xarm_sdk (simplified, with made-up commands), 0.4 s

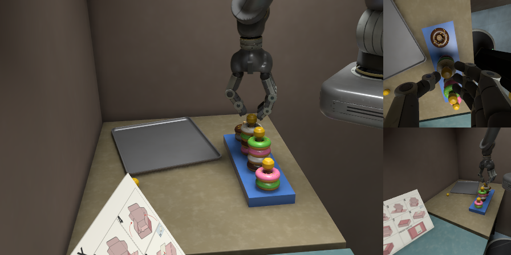R 362 125 171, -3 -2 -100, -89 -45 3, 28, tips 0 -27 176, 30 24 178, 0 24 178, -30 24 178. Camera -207 1144 629, 56 -72 -40, -80 -60 -3
arm.set_servo_cartesian([362.4, 125.1, 171.0, 178.1, -0.1, -63.1])
arm.set_gripper_position(157)
arm.move_thumb(0.0, -27.1, 176.0)
arm.move_index(30.3, 24.3, 178.0)
arm.move_middle(0.0, 24.3, 177.8)
arm.move_ring(-30.3, 24.5, 178.4)

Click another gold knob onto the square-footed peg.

arm.set_servo_cartesian([362.7, 125.7, 151.2, 178.1, -0.1, -63.2])
arm.set_gripper_position(133)
arm.move_thumb(0.0, -23.1, 176.0)
arm.move_index(30.3, 20.3, 178.0)
arm.move_middle(0.0, 20.3, 177.8)
arm.move_ring(-30.3, 19.5, 178.4)
